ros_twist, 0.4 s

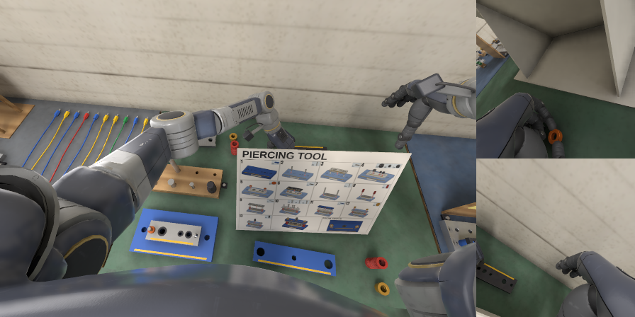R 432 -301 325, 0 0 -100, 100 0 0, 96, tips 15 -12 123, 21 106 124, 4 106 125, -13 107 122, -28 104 102. L 485 -90 4, 0 0 -100, 50 86 0, 8, tips 17 -30 107, 18 -61 108, 7 -43 67, -10 -40 60, -21 -40 54. Base. Head 8 62. Camera 98 7 693, 46 7 -88, 14 -99 0

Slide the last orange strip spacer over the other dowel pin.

right_twist: {linear: {x: 0.000, y: 0.000, z: 0.000}, angular: {x: 0.00, y: 0.00, z: 0.00}}
right_gripper: {position: 0.096}
right_thumb: {thumb_x: 0.000, thumb_y: 0.000, thumb_z: 0.000}
right_index: {index_x: 0.000, index_y: 0.000, index_z: 0.000}
right_middle: {middle_x: 0.000, middle_y: 0.000, middle_z: 0.000}
right_ring: {ring_x: 0.000, ring_y: 0.000, ring_z: 0.000}
right_little: {little_x: 0.000, little_y: 0.000, little_z: 0.000}
left_twist: {linear: {x: -0.007, y: 0.005, z: 0.164}, angular: {x: 0.00, y: 0.00, z: 0.00}}
left_gripper: {position: 0.007}
left_thumb: {thumb_x: 0.001, thumb_y: 0.005, thumb_z: 0.001}
left_index: {index_x: 0.000, index_y: 0.000, index_z: 0.000}
left_middle: {middle_x: 0.000, middle_y: -0.001, middle_z: 0.004}
left_ring: {ring_x: 0.000, ring_y: -0.002, ring_z: 0.002}
left_little: {little_x: -0.001, little_y: -0.001, little_z: 0.001}
cmd_vel: {linear: {x: 0.000, y: 0.000}, angular: {z: 0.000}}
head: {pan: 0.00, tilt: 0.00}
